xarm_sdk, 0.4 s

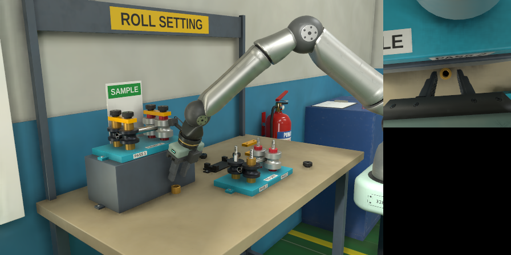R 413 -538 910, -1 -42 -91, -100 0 0, 41. Base. Camera 1135 193 1272, -72 -66 -20, -67 74 -3
arm.set_servo_cartesian([413.4, -538.2, 909.8, 179.8, -24.6, -90.2])
arm.set_gripper_position(316)
base.move(0.0, 0.0, 0.0)

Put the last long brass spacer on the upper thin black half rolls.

arm.set_servo_cartesian([418.6, -539.3, 900.7, 180.1, -24.8, -90.2])
base.move(-0.1, -0.1, 0.0)
